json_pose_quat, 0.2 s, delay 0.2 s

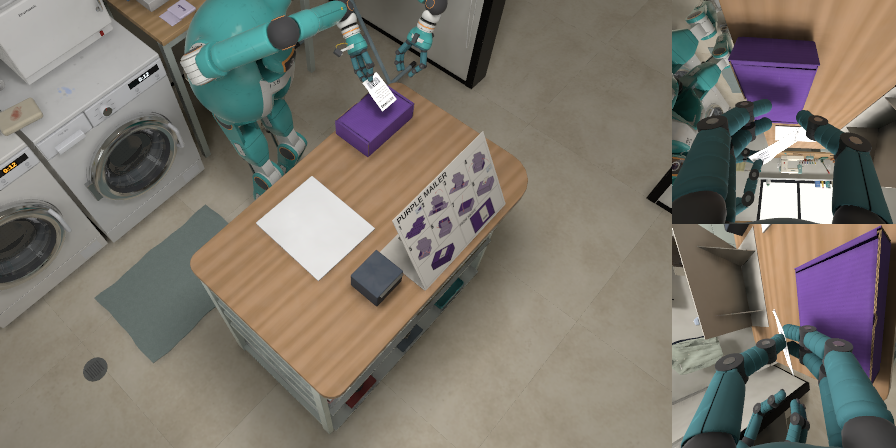R 460 77 1102, 66 -37 -65, -63 20 -75, 0, tips 0 -5 144, 12 6 145, -12 8 149. L 536 199 1072, -10 -53 -84, 98 -20 0, 27, tips 0 22 145, 12 -21 146, -12 -21 146. Base. Camera 1143 -1110 2575, -29 39 -87, 84 53 -4
{"right": {"position": [0.460, 0.077, 1.102], "rotation": [0.187, -0.511, 0.751, -0.375], "gripper": 0.000, "thumb": [0.000, -0.005, 0.144], "index": [0.012, 0.006, 0.145], "middle": [-0.012, 0.008, 0.149]}, "left": {"position": [0.536, 0.199, 1.072], "rotation": [0.178, 0.743, 0.609, -0.214], "gripper": 0.027, "thumb": [0.000, 0.022, 0.145], "index": [0.012, -0.021, 0.146], "middle": [-0.012, -0.021, 0.146]}, "base": [0.000, 0.000, 0.000]}

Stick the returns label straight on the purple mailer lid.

{"right": {"position": [0.458, 0.077, 1.040], "rotation": [0.191, -0.496, 0.772, -0.348], "thumb": [0.000, 0.007, 0.138], "index": [0.012, -0.010, 0.137], "middle": [-0.012, -0.001, 0.145]}, "left": {"position": [0.536, 0.197, 1.071], "gripper": 0.014, "thumb": [0.000, 0.017, 0.145], "index": [0.012, -0.015, 0.146], "middle": [-0.012, -0.014, 0.146]}}
